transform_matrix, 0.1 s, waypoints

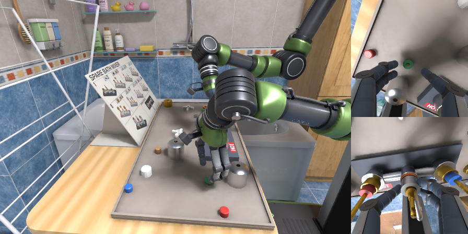R 491 -4 101, -25 -4 -97, -3 -100 5, 28, tips 0 -23 145, 12 23 146, -12 21 146. L 531 232 59, 0 0 -100, 47 -88 0, 48, tips 0 33 145, 12 -32 147, -12 -32 146. Base. Camera 567 650 406, 11 -90 -43, -99 -11 -3
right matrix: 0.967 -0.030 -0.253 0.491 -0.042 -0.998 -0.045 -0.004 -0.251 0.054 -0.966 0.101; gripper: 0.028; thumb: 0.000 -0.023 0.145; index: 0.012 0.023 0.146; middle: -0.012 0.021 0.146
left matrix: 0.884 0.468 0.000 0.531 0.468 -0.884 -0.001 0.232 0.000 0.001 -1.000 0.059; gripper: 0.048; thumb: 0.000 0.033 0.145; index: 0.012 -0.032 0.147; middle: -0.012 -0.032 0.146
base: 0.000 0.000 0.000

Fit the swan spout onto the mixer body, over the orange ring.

right matrix: 0.966 -0.039 -0.257 0.492 -0.053 -0.998 -0.046 -0.004 -0.255 0.058 -0.965 0.099; gripper: 0.013; thumb: 0.000 -0.002 0.138; index: 0.012 0.004 0.141; middle: -0.012 0.000 0.137
left matrix: 0.884 0.468 0.000 0.531 0.468 -0.884 -0.001 0.232 0.000 0.000 -1.000 0.060; index: 0.012 -0.032 0.146
